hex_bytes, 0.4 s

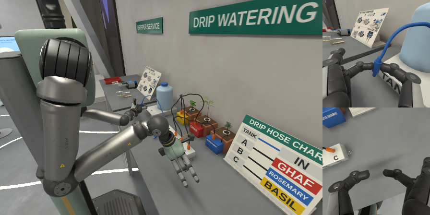R 84 515 470, 45 89 7, 16 -1 -99, 28, tips 0 -23 129, 23 103 129, 0 22 131, -23 101 131. L -183 562 1153, 27 10 96, 96 1 -28, 10, tips 0 16 128, 23 -78 144, 0 -12 129, -23 -88 141. Base. Camera 1452, -1 46 89, 100 3 0

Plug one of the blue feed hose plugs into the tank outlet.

805803808800800800C6C800800800800800800800800800800800800852B738DD800800800FFF800800800800800800800800800800800800800800800
